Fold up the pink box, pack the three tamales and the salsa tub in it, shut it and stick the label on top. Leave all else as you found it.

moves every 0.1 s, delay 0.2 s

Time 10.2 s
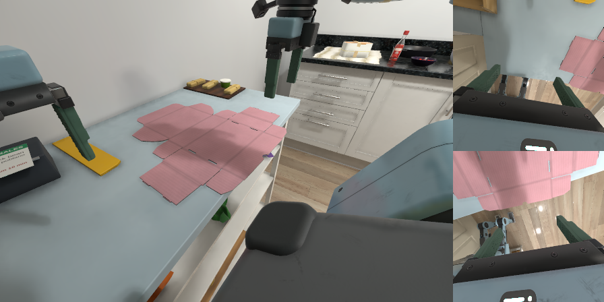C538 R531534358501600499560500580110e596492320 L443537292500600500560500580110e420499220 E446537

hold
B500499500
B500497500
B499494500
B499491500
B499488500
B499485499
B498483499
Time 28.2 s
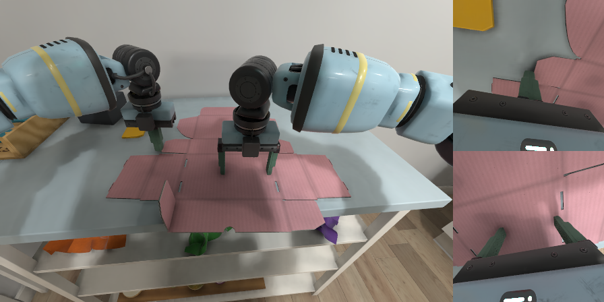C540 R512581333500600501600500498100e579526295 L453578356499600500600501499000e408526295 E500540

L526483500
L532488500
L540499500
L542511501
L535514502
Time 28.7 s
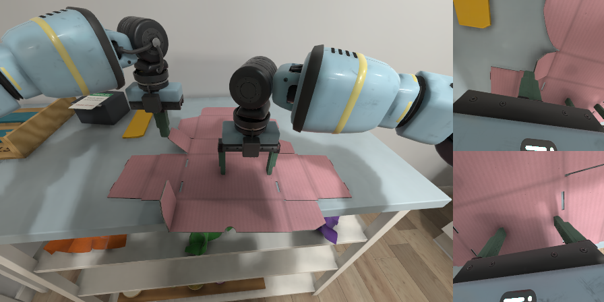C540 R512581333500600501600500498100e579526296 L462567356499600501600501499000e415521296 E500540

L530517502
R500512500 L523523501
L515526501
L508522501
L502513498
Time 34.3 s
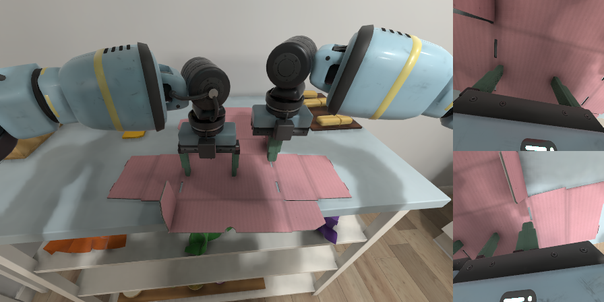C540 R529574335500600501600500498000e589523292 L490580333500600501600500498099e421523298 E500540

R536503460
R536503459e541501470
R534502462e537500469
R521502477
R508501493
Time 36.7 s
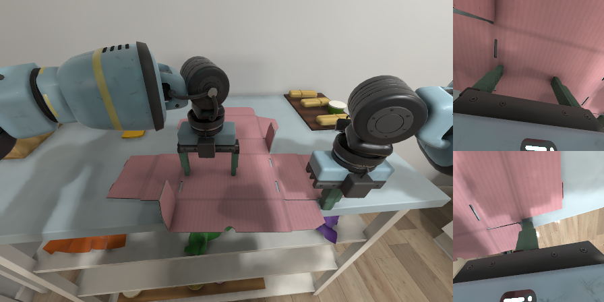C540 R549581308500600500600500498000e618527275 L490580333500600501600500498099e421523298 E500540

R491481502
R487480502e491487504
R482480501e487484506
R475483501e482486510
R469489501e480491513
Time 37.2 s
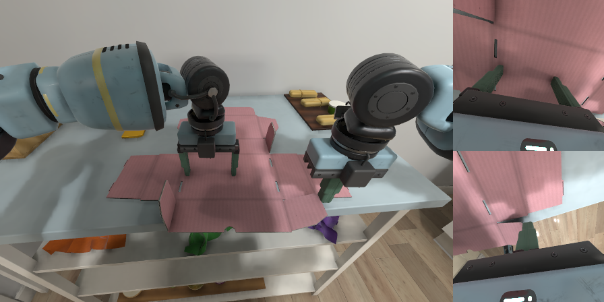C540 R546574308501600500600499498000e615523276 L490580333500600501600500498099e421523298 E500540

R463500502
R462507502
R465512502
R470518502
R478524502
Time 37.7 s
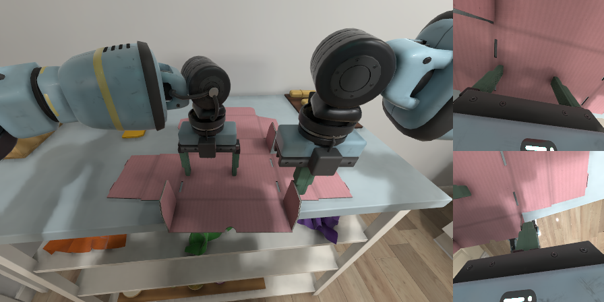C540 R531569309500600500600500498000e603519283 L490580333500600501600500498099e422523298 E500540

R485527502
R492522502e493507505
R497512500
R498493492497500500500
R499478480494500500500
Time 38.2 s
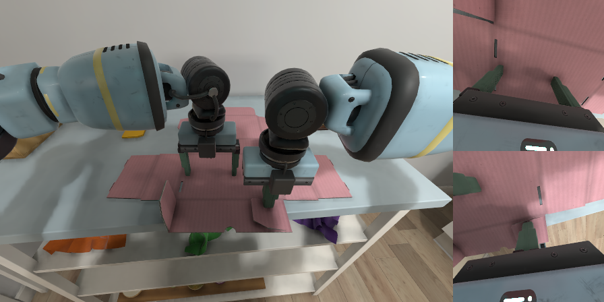C540 R520580309500600500600500498000e595523290 L490580333500600501600500498099e421523298 E500540

R500483466493500500500
R505499459494500500500e510498495
R520509471495500500500e523504490
R534509488e532506484
R527506498
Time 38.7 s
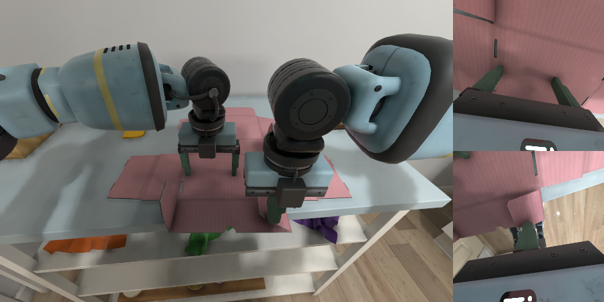C540 R520574295500600493600500498000e596520288 L490580333500600501600500498099e422523298 E500540

R510502501
hold
hold
hold
hold
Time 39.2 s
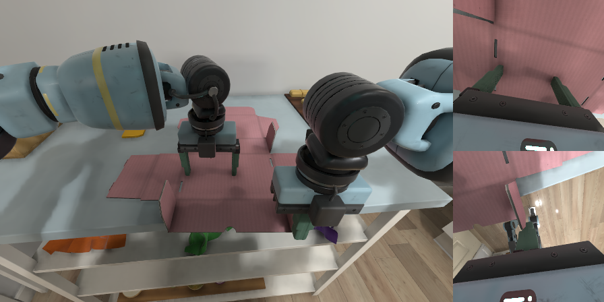C540 R530576291500600490600500498000e606521283 L490579333500600501600500498099e422523298 E500540

hold
R499491508
R499482514
R499479517
R500481519
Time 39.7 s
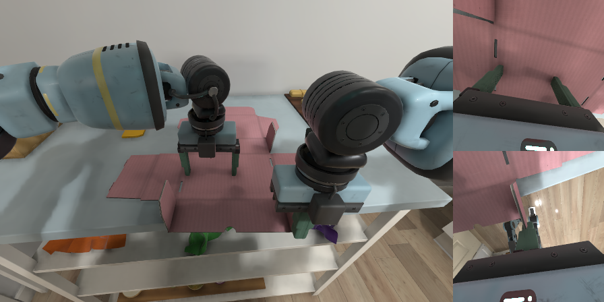C540 R529575292500600490600500498000e605521283 L490579333500600501600500498099e421523298 E500540

R500482525
R500485531
R500490535
R501496537e490498505
R501504535e491500505
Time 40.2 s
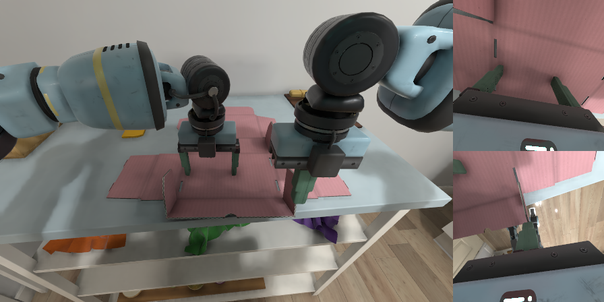C540 R529563302500599489600500498000e602517284 L490579333500600501600500499099e422523298 E500540

R501508531 L499517499
R501511524
R500511517 L498515501499501503511
R500508509 L492504510502501502500
L484493519506501500500
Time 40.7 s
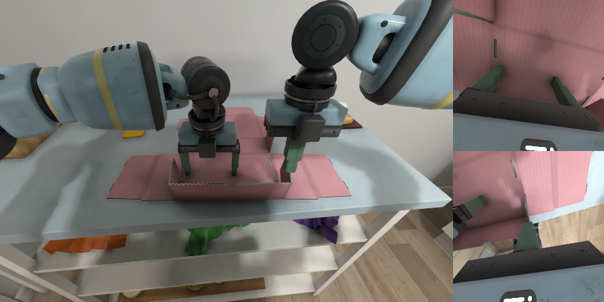C540 R530563318500600490600500498000e597518287 L490580333500600501600500499099e422523298 E500540

L476490518511500500500
L473491508515500500500
L475497501519500501500
L481500500522500501500
L485501500524500500500e474493487
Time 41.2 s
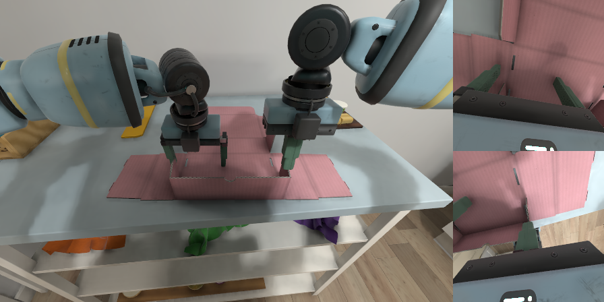C540 R530564320500600490600500498000e596518287 L481577338501599516600500498110e412520295 E500540

L487502500523500499500e478494488
L491512501514500501500
L496521503
L499518503500500502500
L499518503
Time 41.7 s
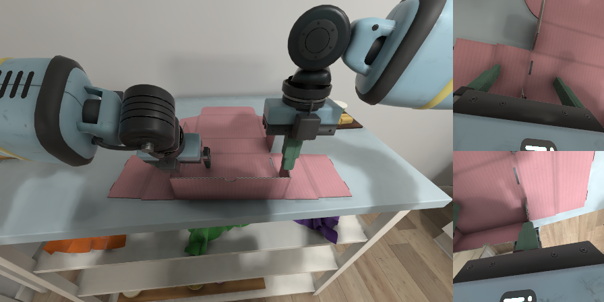C540 R530564320500600491600500498000e596518287 L473578339500586552600501498110e400518290 E500540

hold
hold
R500492519502500500500
R500482539506500500500
R500484552508500500500
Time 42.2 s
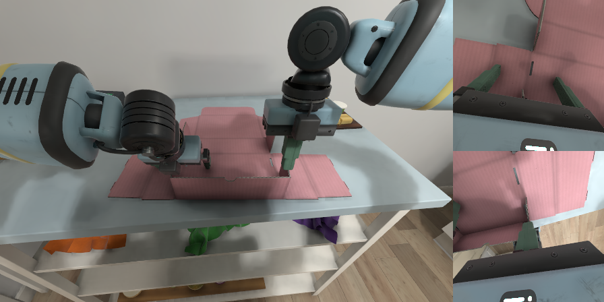C540 R530564321500600491600500498000e596518288 L473578340501586552600500497109e399519290 E500540

R501494557509500500500e478495507
R501500558509500500500 L499518503
R501500558509500500500
R500501559509500500500
R500503557509500500500
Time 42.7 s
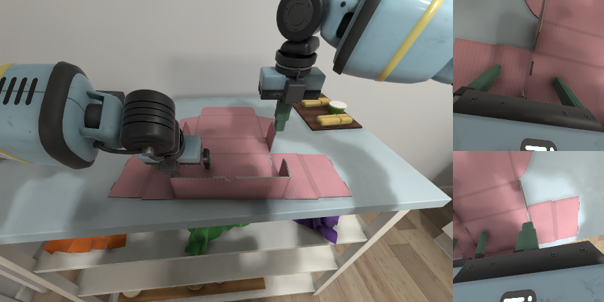C540 R531558348500600506600500498000e586516291 L473579340501586552600500497109e399519290 E500540

R500516548508500500500
R501532538506500500500
R501546522e496521505
R500548506e509519503
R500524493502500500500e520507499
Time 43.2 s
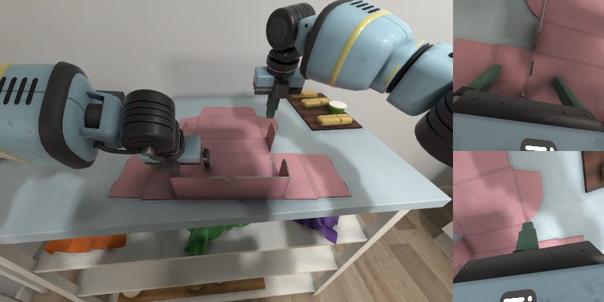C540 R531566372500598519600500498000e570522296 L473578339501586552600500497109e399519290 E500540

R500495487503500500500e523494495
R500480486504500500500e521486493
R500481485503500500500e518486493
R500482480503500500500
R499484474504500500500
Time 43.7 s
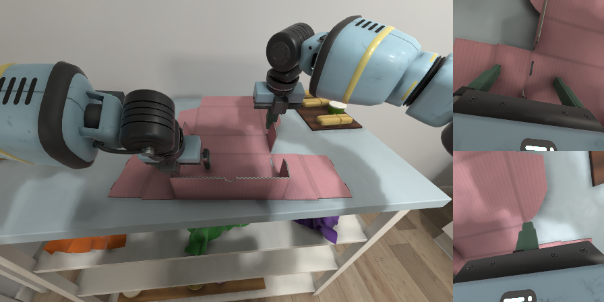C540 R531570367501597525600500498000e579524295 L473578339502586552600500497110e399519290 E500540

R499489469504500500500
R499494467504499500500
R500502467503499500500e522493489
R500508470503500500500
R500512477501501500500
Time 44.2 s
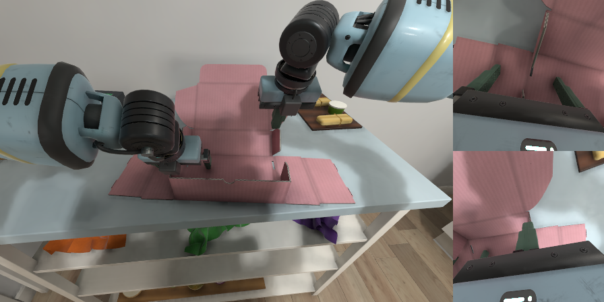C540 R531561352500594535600500498000e592518289 L473578340502585552600500496110e399519290 E500540

R500514486500500499500
R501512495
hold
R501509503
R500509503499501500500
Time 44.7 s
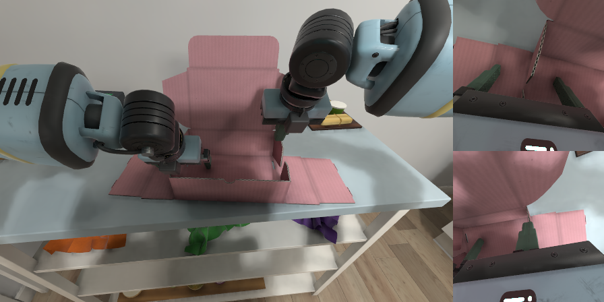C540 R530562342501592539600500499000e598516286 L473578340502585552600500496110e399519290 E500540

hold
hold
R500509499
R500510493
R500511491
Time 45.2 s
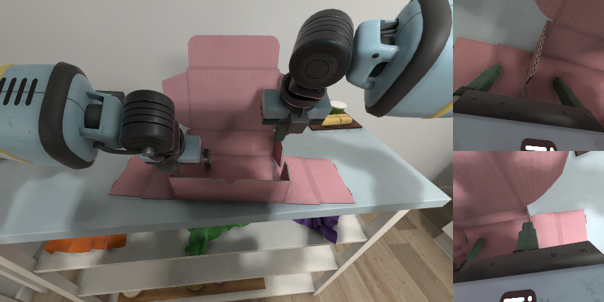C540 R530562342501592540600500498000e598516286 L473578340502585552600500496110e399519290 E500540

R500511493
R500509497
hold
hold
hold
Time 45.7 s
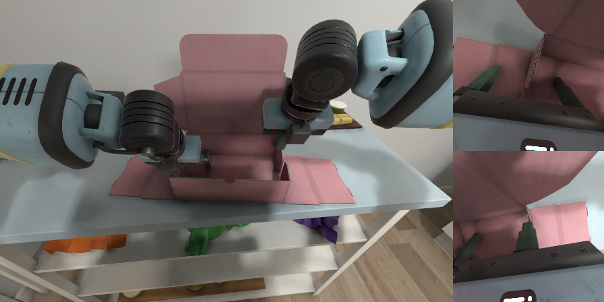C540 R530565337501592539600500498000e600516285 L473578340502585552600500496110e399519290 E500540

L500510504503500501493
L503503507507502500500
R500505503499500500500 L504500508511502500493
L502497506512501499500
L501499503508500500493
hold
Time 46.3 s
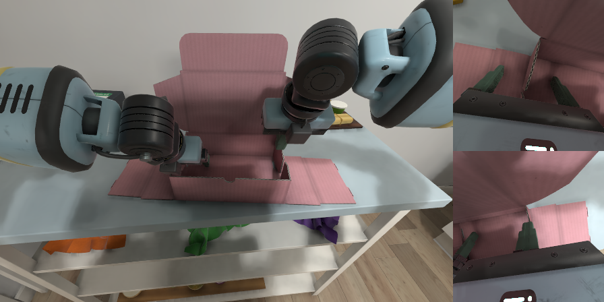C540 R530564337501592539600500498000e600516284 L474577341504581559600500493096e399519289 E500540

L500504501501500500493
hold
L499505501501499500493
hold
L500505501500500501493
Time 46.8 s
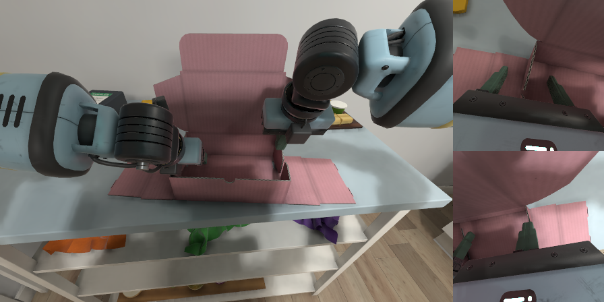C540 R530565337501592539600500498000e600516284 L474576342505577564600500493082e398519289 E500540

hold
L500504501501500500493
hold
L500505501500499500493
hold
